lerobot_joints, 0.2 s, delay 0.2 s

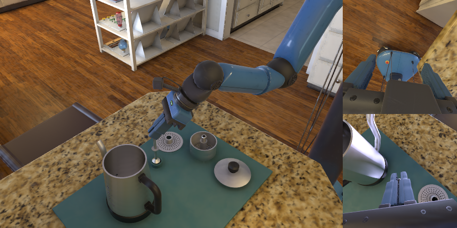R joints 28 21 95 -15 -79 -159, 585 -543 1062, 41 -50 -77, -78 -63 0, 7. L joints -19 21 90 0 -111 19, 529 62 981, 0 0 -100, 0 -100 0, 94. Torso joints 789. Base. Camera 1061 -222 1629, -66 -37 -66, -48 88 -1
{"right_j1.pos": 27.5, "right_j2.pos": 21.1, "right_j3.pos": 94.7, "right_j4.pos": -15.0, "right_j5.pos": -78.7, "right_j6.pos": -158.5, "right_grip.pos": 7, "left_j1.pos": -18.9, "left_j2.pos": 20.9, "left_j3.pos": 89.8, "left_j4.pos": 0.0, "left_j5.pos": -110.7, "left_j6.pos": 18.9, "left_grip.pos": 100, "t1.pos": 789.1, "forward.pos": 0.0, "left.pos": 0.0, "turn_left.pos": 0.0}

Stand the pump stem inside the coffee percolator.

{"right_j1.pos": 26.7, "right_j2.pos": 27.7, "right_j3.pos": 98.9, "right_j4.pos": -15.0, "right_j5.pos": -89.0, "right_j6.pos": -161.7, "right_grip.pos": 0, "left_j1.pos": -18.9, "left_j2.pos": 20.9, "left_j3.pos": 89.7, "left_j4.pos": 0.0, "left_j5.pos": -110.6, "left_j6.pos": 18.9, "left_grip.pos": 100, "t1.pos": 789.2, "forward.pos": 0.2, "left.pos": 0.0, "turn_left.pos": 0.0}
